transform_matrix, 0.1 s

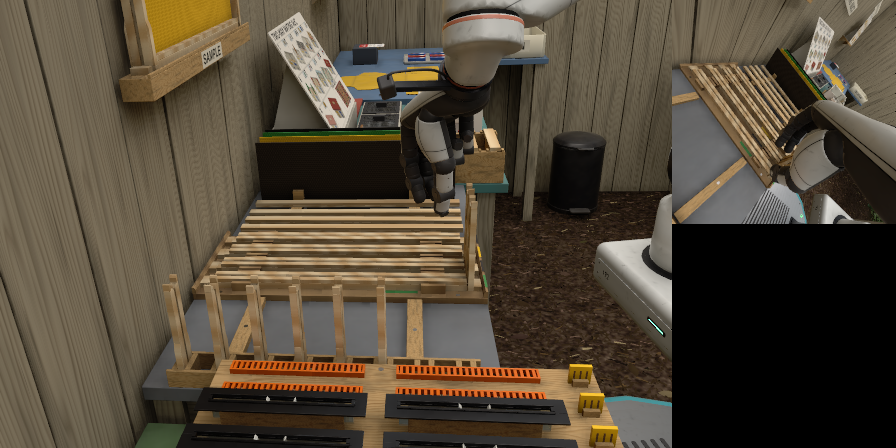R 513 24 188, -8 -1 -100, 16 -99 0, 34, tips 21 39 176, 34 94 178, 9 94 178, -14 57 94, -30 55 84. Base. Camera 703 847 537, -5 -91 -42, -100 8 -5
matrix: 0.984 0.160 -0.081 0.513 0.159 -0.987 -0.012 0.024 -0.082 -0.001 -0.997 0.188; gripper: 0.034; thumb: 0.021 0.039 0.176; index: 0.034 0.094 0.178; middle: 0.009 0.094 0.178; ring: -0.014 0.057 0.094; little: -0.030 0.055 0.084
base: 0.000 0.000 0.000

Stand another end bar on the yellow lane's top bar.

matrix: 0.985 0.153 -0.081 0.547 0.153 -0.988 -0.004 0.066 -0.081 -0.008 -0.997 0.187; middle: 0.009 0.094 0.177; ring: -0.015 0.057 0.093
